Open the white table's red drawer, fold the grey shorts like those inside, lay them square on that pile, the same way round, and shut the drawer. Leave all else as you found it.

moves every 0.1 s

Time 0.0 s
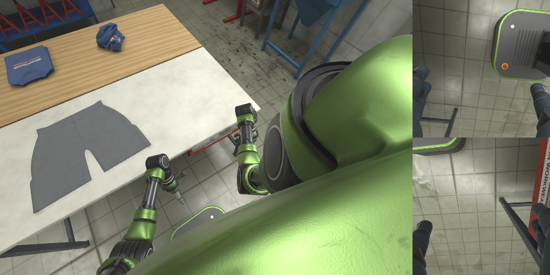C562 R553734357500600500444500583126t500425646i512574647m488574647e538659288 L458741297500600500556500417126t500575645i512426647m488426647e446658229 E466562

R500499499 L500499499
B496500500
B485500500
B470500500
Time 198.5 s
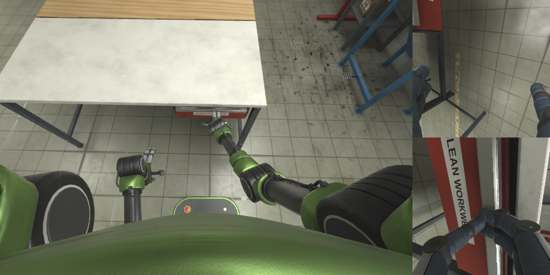C566 R513735386502544590501410544000t500497645i512505646m488505646e541654274 L436711304501582557498557418126t500575645i512426647m488426646e450649203 E500566

R500499504
R501499505
hold
R501499506t500501499
R500500500m500501500
hold
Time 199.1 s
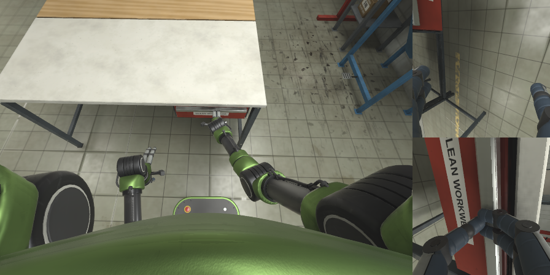C566 R513734387502544590501410544000t500496645i512504645m488504645e541653275 L436711305501582557498557418126t500575645i512426647m488426646e450649203 E500566

hold
hold
hold
hold
R500499496t500499500i500502501m500502501
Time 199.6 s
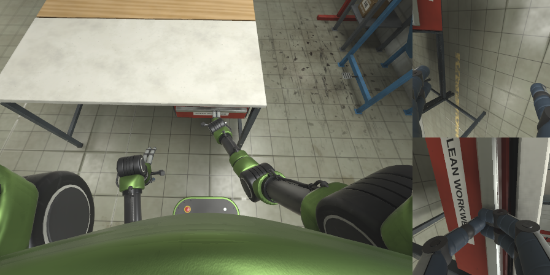C566 R513735386502544590501410544000t500496644i512505645m488505645e541654274 L436711304501582557498557418126t500575645i512426647m488426646e450649203 E500566

R500499490t500478507i500522507m500522507
R499498481t500453507i500547506m500547506
R499498473t500440503i500555503m500555503
R499495467t500451496i500550498m500550498
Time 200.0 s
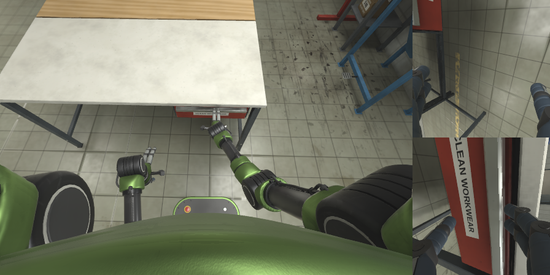C566 R512734381502544590501410544085t500446652i512549653m488549653e543655269 L436711304501582557498557418126t500575645i512426647m488426646e450649203 E500566

R500495462t500469493i500541491m500542491
R502494457499500500500i500520494m500520494
R503490456497500500500i500508497m500508497
R506487457495500500500m500499500
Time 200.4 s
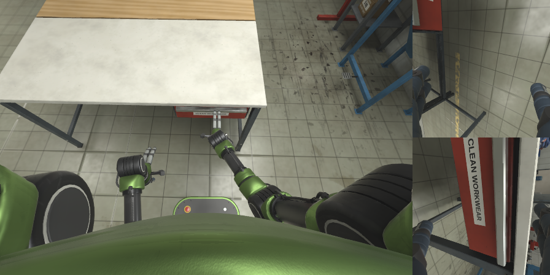C566 R513733369502545589501411545126t500426646i512575646m488576646e547658256 L436711304501582557498557418126t500575645i512426647m488426646e450649202 E500566

R507484459494500501500
R509481460494501501500i500499500
R509480461494501501500
R509479461493500500500
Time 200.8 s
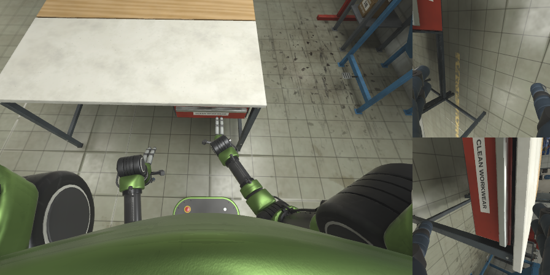C566 R515727354502552585502415552126t500425646i512574647m488574647e553659244 L436711304501582557498557418126t500575645i512426647m488426646e450649203 E500566

R510479462493500500500
R511478462492500500500
R512478463491500500500
R512478464491500500500
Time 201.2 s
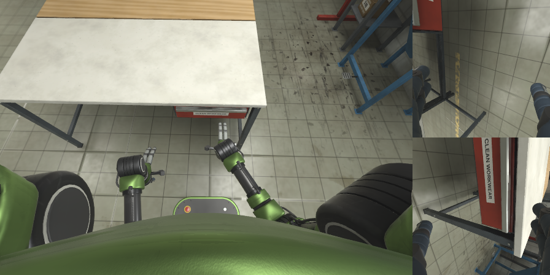C566 R519720342502560580502420560126t500425646i512574647m488574647e559658235 L436711304501582557498557418126t500575645i512426647m488426646e450649203 E500566

R512478465491500500500
R512478468492500500500
R512480471493500500500
R510484477494500500500
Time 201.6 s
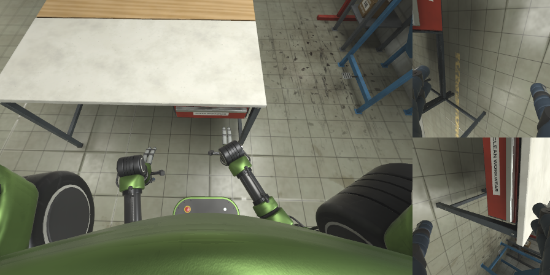C566 R522713332502567574502426567126t500425646i512574647m488574647e563657228 L436711305501582557498557418126t500575645i512426647m488426646e450649203 E500566

R507488483495500500500
R504493490
R502496495
hold
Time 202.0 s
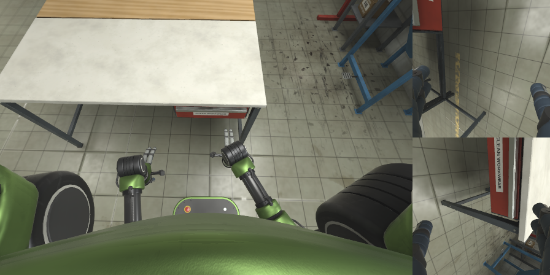C566 R524711329502569572502428569126t500425646i512574647m488574647e564656225 L436711305501582557498557418126t500575645i512426647m488426646e450649203 E500566

hold
hold
hold
hold
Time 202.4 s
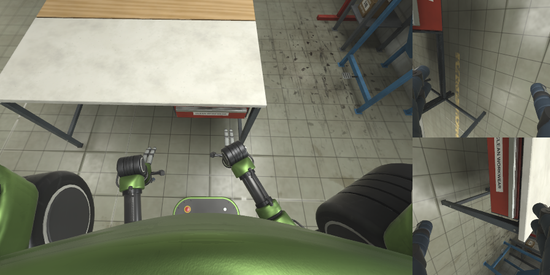C566 R524711328502569572502428569126t500425646i512574647m488574647e564656225 L436711305501582557498557418126t500575645i512426647m488426646e450649203 E500566

hold
hold
hold
hold
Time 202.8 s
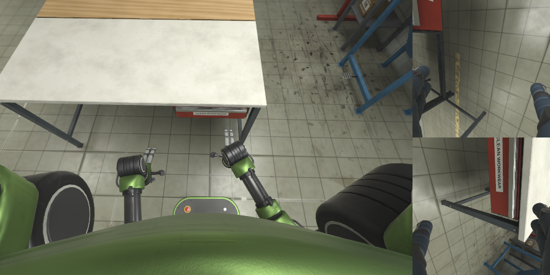C566 R524711328502569572502428569126t500425646i512574647m488574647e564656225 L436711304501582557498557418126t500575645i512426647m488426646e450649203 E500566

done
